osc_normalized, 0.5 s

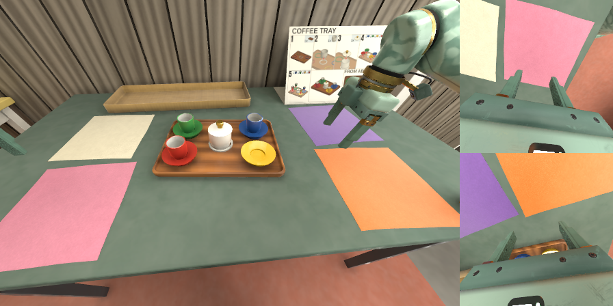R 562 -324 100, 2 15 -99, -99 14 0, 88. L 481 381 147, 2 0 -100, -100 0 -2, 56. Base. Head -6 46. Camera 265 -8 354, 69 -7 -72, -10 -100 0

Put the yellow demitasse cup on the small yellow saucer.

[-0.386, -0.548, -0.012, -0.089, 0.020, -0.013, -0.60, 0.000, 0.000, 0.000, 0.000, 0.000, 0.000, -0.02, 0.000, 0.000, 0.000, 0.000, 0.000]
